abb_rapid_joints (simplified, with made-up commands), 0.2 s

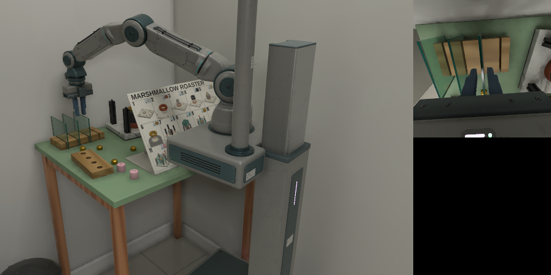R joints -21 60 -11 59 11 62 16, 707 183 124, -1 0 -100, -10 -100 0, 18. Torso joints 593. Base. Camera -640 1029 617, 58 -73 -37, -78 -62 2
MoveAbsJ [-20.9,60.2,-10.9,58.6,10.8,62.3,15.7], v10, fine, tool0;
g_MoveTo 18.3;
Set_torso [592.8];
Set_base [0.0,0.0,0.0];

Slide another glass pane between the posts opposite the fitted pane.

MoveAbsJ [-21.3,61.6,-12.1,59.0,12.3,60.9,14.9], v100, fine, tool0;
Set_torso [591.7];
